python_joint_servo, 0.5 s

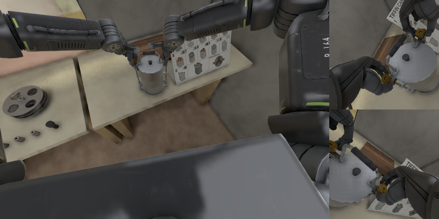R joints 110 27 -124 97 65 -54 85, 596 -103 207, -2 -1 -100, 100 -5 -2, 23, tips 13 22 104, 20 57 105, 5 58 106, -8 34 49, -18 33 44. L joints 107 24 -121 92 70 -44 64, 601 55 206, -2 0 -100, -96 29 2, 24, tips 14 -22 104, 21 -58 105, 5 -58 105, -8 -34 48, -18 -34 43. Torso joints 766. Base. Camera 117 -11 616, 45 -8 -89, -17 -98 0
right.servo_j([1.915, 0.471, -2.166, 1.690, 1.137, -0.949, 1.483])
right.gripper.move(0.023)
right.move_thumb(0.013, 0.022, 0.104)
right.move_index(0.020, 0.057, 0.105)
right.move_middle(0.005, 0.058, 0.106)
right.move_ring(-0.008, 0.034, 0.049)
right.move_little(-0.018, 0.033, 0.044)
left.servo_j([1.867, 0.426, -2.114, 1.607, 1.226, -0.771, 1.125])
left.gripper.move(0.024)
left.move_thumb(0.014, -0.022, 0.104)
left.move_index(0.021, -0.058, 0.105)
left.move_middle(0.005, -0.058, 0.105)
left.move_ring(-0.008, -0.034, 0.048)
left.move_little(-0.018, -0.034, 0.043)
torso.move(0.766)
base.move(0.000, 0.000, 0.000)

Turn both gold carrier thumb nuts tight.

right.servo_j([1.832, 0.622, -2.084, 1.573, 1.693, -0.578, 0.159])
right.gripper.move(0.025)
right.move_thumb(0.013, 0.021, 0.104)
right.move_middle(0.006, 0.059, 0.106)
right.move_ring(-0.008, 0.034, 0.051)
right.move_little(-0.017, 0.033, 0.045)
left.servo_j([1.866, 0.203, -2.122, 1.492, 1.246, -1.265, 1.908])
left.gripper.move(0.025)
left.move_thumb(0.013, -0.021, 0.104)
left.move_middle(0.005, -0.057, 0.105)
left.move_ring(-0.008, -0.034, 0.051)
left.move_little(-0.018, -0.032, 0.045)
torso.move(0.767)
